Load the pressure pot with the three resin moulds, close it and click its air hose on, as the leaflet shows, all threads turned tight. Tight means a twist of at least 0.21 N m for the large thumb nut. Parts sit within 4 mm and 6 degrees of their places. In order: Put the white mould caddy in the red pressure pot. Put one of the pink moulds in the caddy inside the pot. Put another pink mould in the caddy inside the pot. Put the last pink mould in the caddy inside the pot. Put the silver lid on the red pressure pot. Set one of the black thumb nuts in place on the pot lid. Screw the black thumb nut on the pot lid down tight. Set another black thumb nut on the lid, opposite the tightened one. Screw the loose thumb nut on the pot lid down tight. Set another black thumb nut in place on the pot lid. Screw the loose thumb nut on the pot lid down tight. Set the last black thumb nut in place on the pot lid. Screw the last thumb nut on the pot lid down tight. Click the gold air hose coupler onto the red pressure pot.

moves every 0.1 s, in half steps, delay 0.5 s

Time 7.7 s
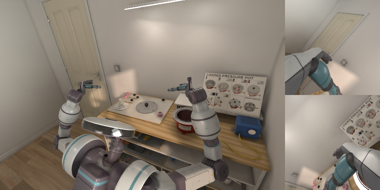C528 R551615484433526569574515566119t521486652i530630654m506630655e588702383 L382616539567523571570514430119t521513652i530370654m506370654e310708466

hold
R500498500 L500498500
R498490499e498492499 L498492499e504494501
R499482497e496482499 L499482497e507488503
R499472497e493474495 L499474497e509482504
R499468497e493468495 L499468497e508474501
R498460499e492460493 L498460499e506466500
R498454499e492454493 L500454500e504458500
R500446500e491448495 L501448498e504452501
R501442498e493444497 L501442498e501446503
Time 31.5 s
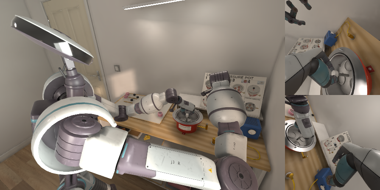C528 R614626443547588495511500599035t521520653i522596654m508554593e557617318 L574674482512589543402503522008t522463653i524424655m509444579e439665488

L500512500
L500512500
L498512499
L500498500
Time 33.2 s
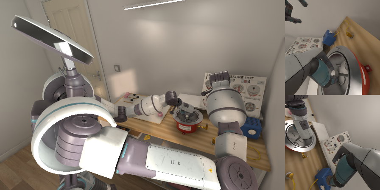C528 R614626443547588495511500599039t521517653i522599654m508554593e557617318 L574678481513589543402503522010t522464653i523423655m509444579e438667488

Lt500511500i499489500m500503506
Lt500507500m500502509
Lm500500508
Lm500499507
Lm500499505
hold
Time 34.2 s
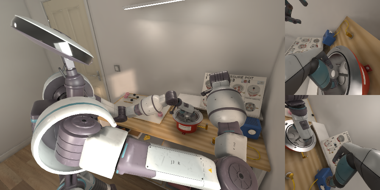C528 R614626443547588495511500599040t521516653i522600654m508554593e557617318 L574678481512589543402503522026t521475653i522409655m509446591e438667488

L500492500
L497474501
R497502503 L492452505
R484508513 L475432516502502501500
R466518527499498502500 L453422527
R444526545 L428432543500504500500
R428534558501498503500 L409450553499506502500
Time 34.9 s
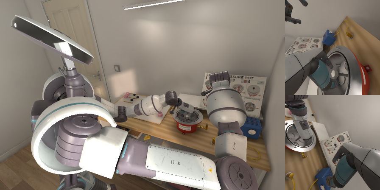C528 R614626443547588495511500599040t521516653i522600654m508554593e557617318 L574677481512589543402503522027t521475653i522409655m509446593e438667488

R419540565501496503500 L400462560499508502500
R418540567 L400460558501506503500
R421538566499496502500 L401462556501506503500
R422542564499496504500 L401460556501506503500
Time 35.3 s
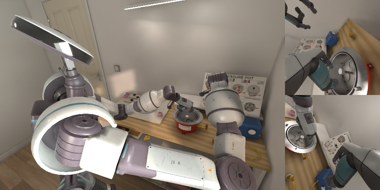C528 R610629446546589495510500600040t521516653i522600654m508554593e556619321 L567663485513589544403503523027t521475653i522409655m509446593e435663495

R419542565 L400462558499506502500
R418542567501498503500e484524552 L400462558499506502500
R418542567501498503500 L400462558499506502500
R422540564500496504500 L400462558501506503500
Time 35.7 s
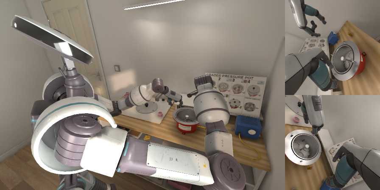C528 R596635457545589497508500600040t521516653i522600654m508554593e555624328 L550656495515589543404503527027t521475653i522409655m509446593e421660503

R419542565 L401462556501508503500
R421542566501496503500 L401462556e394450530
R419540565501496503500 L400460558499506502500e393448523
R419540565 L400462558499506502500e391446516
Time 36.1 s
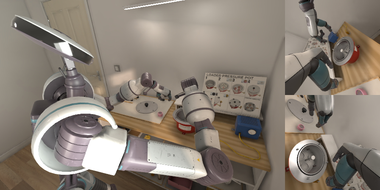C528 R578645472543590498506500600040t521516653i522600654m508554593e551631341 L528647507517589543405502532027t521475653i522409655m509446593e397653515

R419540565499496502500 L402460559501506503500e389442510
R419540565499496504500 L401462556501506503500e395448500
R421542566500496504500 L404462555501506503500e406462489
R421540566 L414466550499506502500e426482482
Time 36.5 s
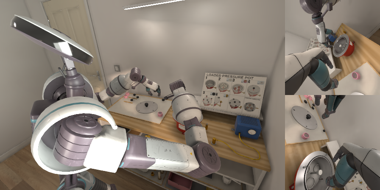C528 R561653485541591499503500600040t521516653i522600654m508554593e546637353 L508639518518588543407501536027t521475653i522409655m509446593e375643521

R419542565501496503500 L433474540499504502500
R420542563 L455484528
R424538563501496503500 L477492515
R433534558 L494498504502500501500
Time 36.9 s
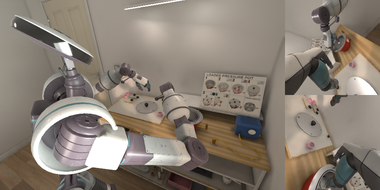C528 R545661498539592499501501600040t521516653i522600654m508554593e539641366 L488631529519588543409500541027t521475653i522409655m509446593e354633521

R447528544501498503500e471506540
R464520527e484504526
R484506513 L500500500
hold
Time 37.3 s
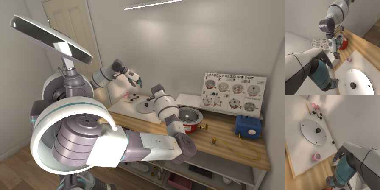C528 R528670511537593500499500600040t521516653i522600654m508554593e530646378 L476626536521588542410500543027t521475653i522409655m509446593e347633518

hold
R501500498500498500500
hold
hold
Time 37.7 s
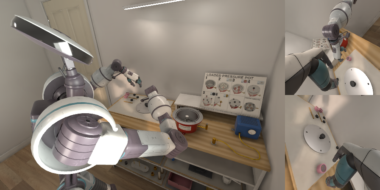C528 R518675520536593501498500600040t521516653i522600654m508554593e526647384 L476626536520588543410500543027t521475653i522409655m509446593e347633518

R504514506
R509532510
R512552513
R514560514
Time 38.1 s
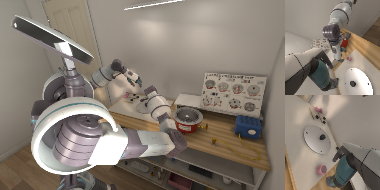C528 R518675520536593501498500600040t521516653i522600654m508554593e526647384 L476626536520588543410500543027t521475653i522409655m509446593e347633518

R513562511
R510558508
R505550504
R503538503
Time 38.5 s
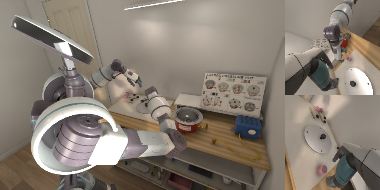C528 R519679521536593501497500600040t521516653i522600654m508554593e524648384 L476626536520588543410500543027t521475653i522409655m509446593e347633518

R502522501
hold
hold
hold
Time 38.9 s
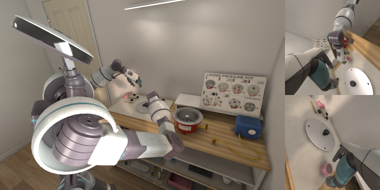C528 R522691523536593501497500600040t521516653i522600654m508554593e521652384 L476626536520588543410500543027t521475653i522409655m509446593e347633518

hold
Rt500505500i500497500
Rt500506500i500495500
hold
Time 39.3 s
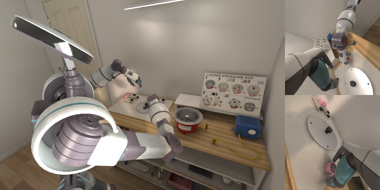C528 R522695523536593501497500600040t521516653i522600654m508554593e520652384 L476626536520588543410500543027t521475653i522409655m509446593e347633518

Rt500504500i500495500
Rt500503500i500495500
Rt500503500
Rt500503500i500496500
Rt500503500i500496500
Rt500504500i500496500
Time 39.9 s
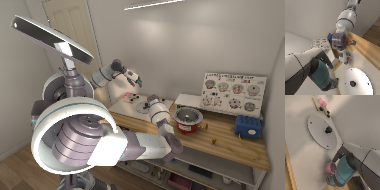C528 R522695523536593501497500600033t521522653i522596654m508554593e520653384 L476626536520588543410500543027t521475653i522409655m509446593e347633518

Ri500499500
Rt500502500i500498500m500500499
Rt501504499i501495499m500500496
R500490500500502500500i501494499
R503470499t501506499i501493499m500500496
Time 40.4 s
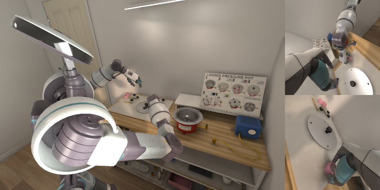C528 R522695523536593501497500600026t521526653i522590655m508554593e520653384 L476626536520588543410500543027t521475653i522409655m509446593e347633518

R515444489500508500500m500500496e520480497
R534424473500518500500m500500496e528476489
R551416457500526500500m500500496e533476483
R558414450499530502500m500500496
R564420445497534501500
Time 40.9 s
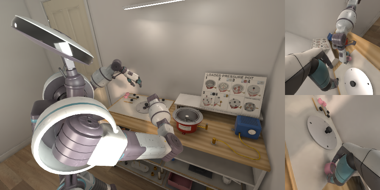C528 R522693523536593501498500600024t522527653i522588654m509554589e521652384 L476626536520588543410500543027t521475653i522409655m509446593e347633518

R567420444498536499500m500501497
R571434439498538499500
R574450436498540499500
R577466433498542499500
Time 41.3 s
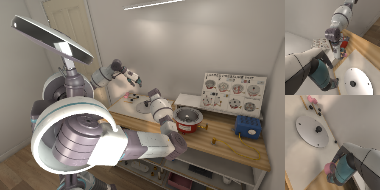C528 R531677515535594496513500599024t522527653i522588655m509554584e527648381 L476626536520588543410500543027t521475653i522409655m509446593e347633518

R580480432498542499500e521490474
R579490434498542499500e519492473
R579494434499542497500e516494474
R577496433499540497500e514496475
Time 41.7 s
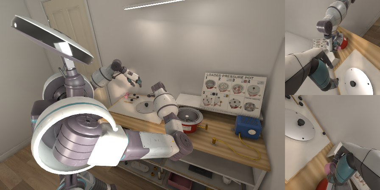C528 R543665505533594488535500594025t522527653i522588654m509555581e531645378 L476626536520588543410500543027t521475653i522409655m509446593e347633518

R580498432498540499500
R577500435498538499500
R567504442498536499500
R552514456498528499500
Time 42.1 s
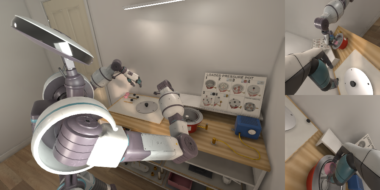C528 R559661491528594479560500580025t522527653i522588654m509555581e535644372 L476626536520588543410500543027t521475653i522409655m509446593e347633518

R529528475498516499500
R513530490498506499500
R501518498
R500504500
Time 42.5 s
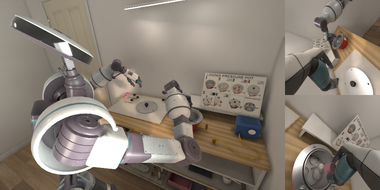C528 R575661476520594471581500558025t522527653i522588654m509555581e537643366 L476626536520588543410500543027t521475653i522409655m509446593e347633518

hold
R500500500
hold
hold
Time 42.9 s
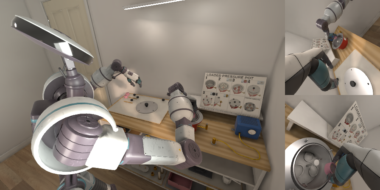C528 R579665473518594469586501552025t522527653i522588654m509555581e537645365 L476626536520588543410500543027t521475653i522409655m509446593e347633518

hold
R501516503
R502532505e496506499
R502548505e493512497
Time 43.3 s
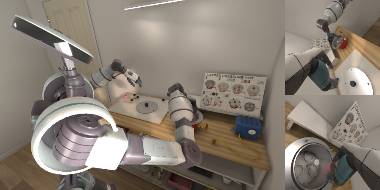C528 R579665473518593469585501552025t522527653i522588654m509555581e537645365 L476626536520588543410500543027t521475653i522409655m509446593e347633518

R502550505e491514496
R499554502e487518495
R500556500e488520493
R501556498e488520493
R500556500e488520493
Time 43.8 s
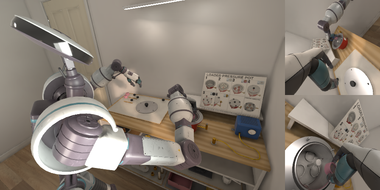C528 R579669474518593469585501552025t522527653i522588654m509555581e536646365 L476626536520588543410500543027t521475653i522409655m509446593e347633518

R500550500501500498500e489516496
R498544499
R498526499
R500508500
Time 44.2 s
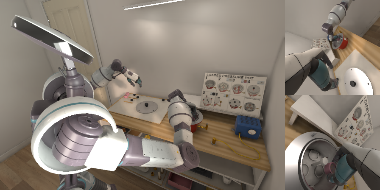C528 R580680474518593469585501552025t522527653i522588654m509555581e534649364 L476626536520588543410500543027t521475653i522409655m509446593e347633518

hold
hold
hold
hold
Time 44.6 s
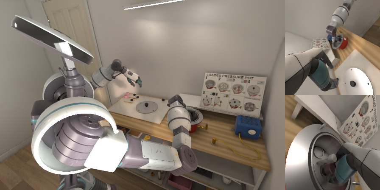C528 R580690474518593469585500552025t522527653i522588654m509555581e531653363 L476626536520588543410500543027t521475653i522409655m509446593e347633518

Rt499505499
R500500500
R500504500
R500510500
R500512500
R500510500
R500510500
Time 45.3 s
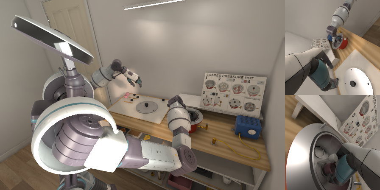C528 R580691474519593469585500552025t521527653i522588654m509555581e531653363 L476626536520588543410500543027t521475653i522409655m509446593e347633518

R500510500
R500512500
R500510500
R500512500
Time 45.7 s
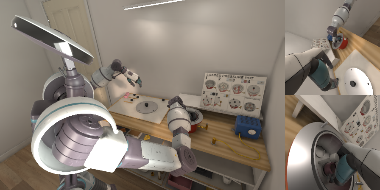C528 R580692474519593469585500552025t521527653i522588654m509555581e531653362 L476626536520588543410500543027t521475653i522409655m509446593e347633518

R500508500
R500500500
Rt502506500
hold
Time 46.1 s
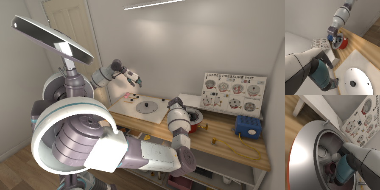C528 R580694474519593469585500552025t521527653i522588654m509555581e530654362 L476626536520588543410500543027t521475653i522409655m509446593e347633518

hold
hold
hold
R500500500i500496499 L492510516500498500500
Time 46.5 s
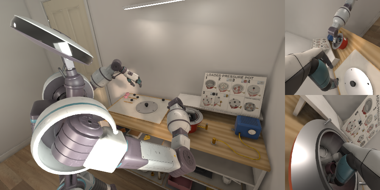C528 R580695474519593469585500552025t520527653i522588654m509555581e530654362 L475626536520588543410500543027t521475653i522409655m509446593e347633518

Rt500502500i500498500 L483520534497494501500t500504500i499497499
Rt500499500i501500500 L469536557497490501500t500507500i499493499
Ri500501500 L459544572497488501500t500509500i499491500
Rt500499500 L452552584497488501500
Rt500499500i499501500 L453552589497486501500
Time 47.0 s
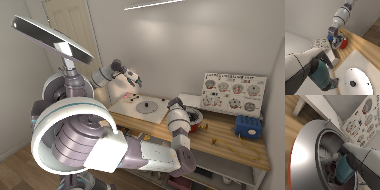C528 R580695474519593469585500552025t521527653i522588654m509555581e530654362 L476626536520588543410500543027t521475653i522409655m509446593e347633518

Rt500498500i500502500 L453554589497486501500
R500498500t500494500i499506500m500500502 L452552586497486503500
R500482500t501495500m500499506 L451552588497486503500e492518482
R500458500m500500507 L453552589499484502500
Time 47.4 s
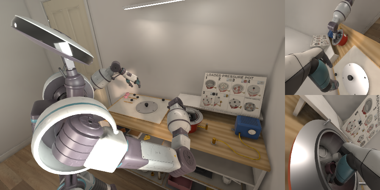C528 R580695474519593469585500552027t521525653i523589655m509555581e530654362 L470632546517589543408500538036t521480653i521403654m509446593e343637513

R502428501m500500507 L453554589499484502500
R500408500m500500506 L451554588497486501500
R501392496e527462508 L451552588497486501500
R501394487499498502500e530462499 L451554588497486501500
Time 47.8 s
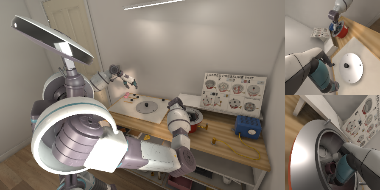C528 R580694474519593469585500552032t521522653i522593655m509555582e530654362 L459644566512590541404500529040t521484653i521400655m509446593e339643507

R503410465497494501500t500501500m500500501e532470474 L453552587499486502500
R502432441497488501500m500500501 L453552587497486501500
R504448413496484499500 L453550587497486501500
R503458398498480499500 L453550587497486501500
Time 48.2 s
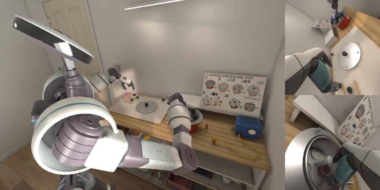C528 R580679474519593470585500552035t521520653i521596655m509555591e534649364 L449655584508591540402500519040t521484653i521400655m509446593e339644505

R502468389496480499500 L454550585499486502500
R505470388496480499500e519492379 L458546580499486502500
R505470388496478499500 L467536564500488500500
R505470388497478501500 L476524544500492500500
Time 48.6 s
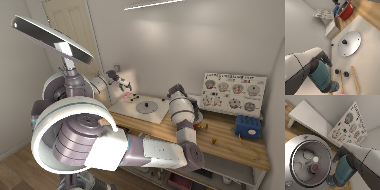C528 R580664468520593470583500556035t521520653i521596655m509554592e539645358 L440665600504592538401500511040t521484653i521400655m509446593e340644506

R504472386497478501500 L489512522
R504470386498480499500
R502472385496480499500
R503472387496478499500e489458369 L500498500
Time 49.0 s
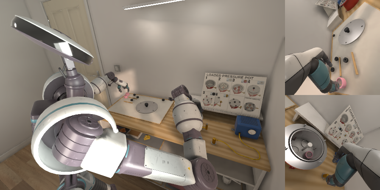C528 R581656447526592472574499567034t521520653i521596655m509554593e543645336 L430675617501593536400500501040t521484653i521400655m509446593e344643510

R502472389498478499500
R505470388498478499500
R503472387497480501500
R504470386498480499500
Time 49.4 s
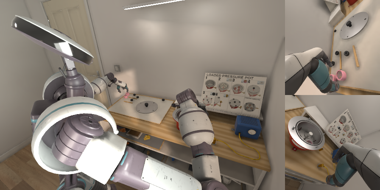C528 R582650425532592475563499578034t521520653i521596655m509554593e544642311 L427679623500594535400501498040t521484653i521400655m509446593e346642511

R503470387498478499500
R503470387498478499500
R503470392500480500500
R504472394500480500500
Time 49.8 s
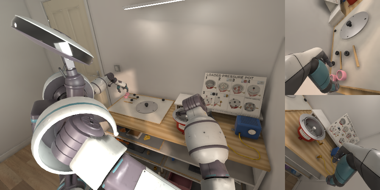C528 R583644403537591479550499586034t521520653i521596655m509554593e540633284 L427678623500593536400500498040t521484653i521400655m509446593e346642511

R503474403500482500500
R504476412500482500500
R505478416501484498500
R505476416501484498500e424330442 Le500500500
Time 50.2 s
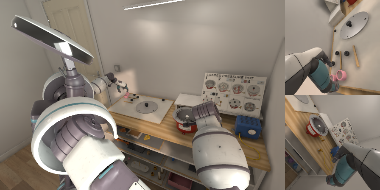C528 R583637378542590484535500594034t521520653i521596655m509554593e527612250 L427678623500593536400500498040t521484653i521400655m509446593e346642511

R504476413500484500500e420340456
R504478422500486500500e431378473
R504484439500490500500
R505492465500494500500
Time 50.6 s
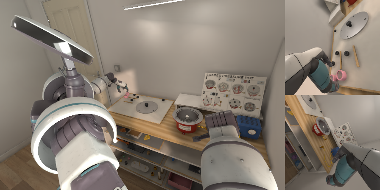C528 R584632359544589490523500597034t521520653i521596655m509554593e513582232 L427678622500593536400500498040t521484653i521400655m509446593e346642511

hold
R501502498
hold
hold
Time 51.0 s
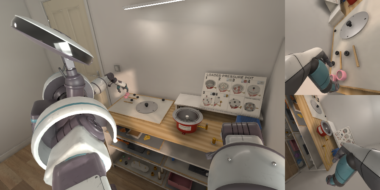C528 R584627344546588494512500599034t521521653i521596655m509554593e500556225 L427678623500593536400500498040t521484653i521400655m509446593e346642511

L502512505
L508526512
L513544516
L512550518502498501500
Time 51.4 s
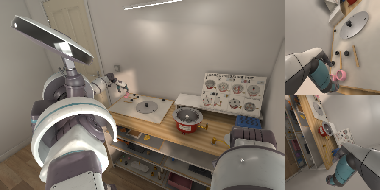C528 R585627341546588495510500599034t521521653i521596655m509554593e498554225 L427678623499593536400500498040t521484653i521400655m509446593e346642511

L510556513
L507550509
L504542506500500500500
L503532503
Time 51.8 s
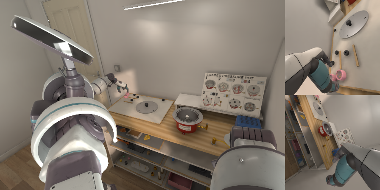C528 R585627340546588495511500599034t521520653i521596655m509554593e498554225 L428681624499593536400500498040t521484653i521400655m509446593e347643512

L500520500
hold
hold
hold
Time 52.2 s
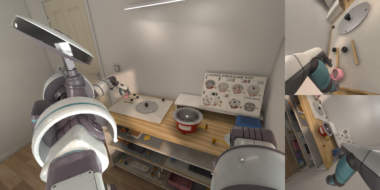C528 R585627341546588495511500599034t521521653i521596655m509554593e498554225 L430691627499593536400500497040t521484653i521400655m509446593e352645512

hold
hold
Lt500494500i500504500
Lt500493500i500505500
